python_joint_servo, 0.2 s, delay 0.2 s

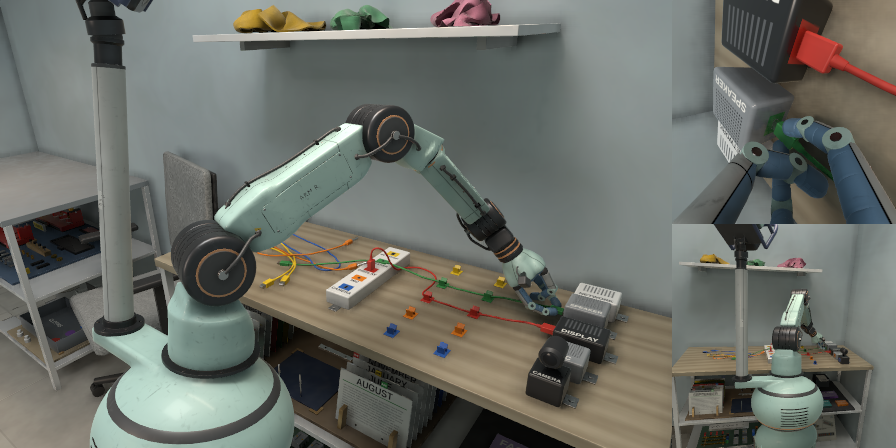R joints 25 48 80 116 -32 127, 543 -423 34, 15 -66 -74, 20 75 -63, 22, tips 0 29 101, 10 1 145, -17 5 148. Torso joints 228. Base. Camera -478 -604 622, 73 57 -37, 60 -80 -3
arm.servo_j([0.445, 0.838, 1.390, 2.030, -0.560, 2.212])
arm.gripper.move(0.022)
arm.move_thumb(0.000, 0.029, 0.101)
arm.move_index(0.010, 0.001, 0.145)
arm.move_middle(-0.017, 0.005, 0.148)
torso.move(0.228)
base.move(0.000, 0.000, 0.000)

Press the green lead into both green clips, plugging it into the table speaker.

arm.servo_j([0.438, 0.873, 1.298, 2.160, -0.656, 2.019])
arm.gripper.move(0.007)
arm.move_index(-0.006, 0.000, 0.137)
arm.move_middle(0.001, 0.000, 0.140)
